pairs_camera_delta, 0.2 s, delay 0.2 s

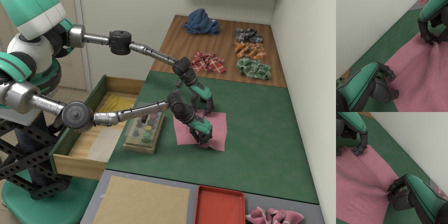R 121 111 1168, -4 79 61, 99 -3 10, 0, tips 18 46 120, 24 59 125, 7 55 124, -10 43 56, -22 42 51. L 144 -4 1319, -4 80 60, -95 -22 22, 32, tips 15 -24 125, 23 -70 125, 7 -72 126, -10 -40 66, -21 -39 60. Base. Camera 1643, 5 -79 -60

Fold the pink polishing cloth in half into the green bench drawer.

R: position x=+0 y=+2 z=+1 rotation rx=+0.0 ry=-0.2 rz=+0.2 thumb thumb_x=+0 thumb_y=+15 thumb_z=-7 index index_x=-2 index_y=-14 index_z=-5 middle middle_x=-1 middle_y=-10 middle_z=-5 ring ring_x=+0 ring_y=+0 ring_z=+0 little little_x=+1 little_y=-1 little_z=+0 | L: position x=-1 y=+2 z=+2 rotation rx=+0.1 ry=-0.2 rz=+0.2 grip=-10 thumb thumb_x=+0 thumb_y=-10 thumb_z=+0 index index_x=+0 index_y=+0 index_z=+0 middle middle_x=+0 middle_y=+0 middle_z=-1 ring ring_x=+0 ring_y=+0 ring_z=-1 little little_x=+0 little_y=+0 little_z=+0 | base forward=+0 left=+0 turn_left=+0.0
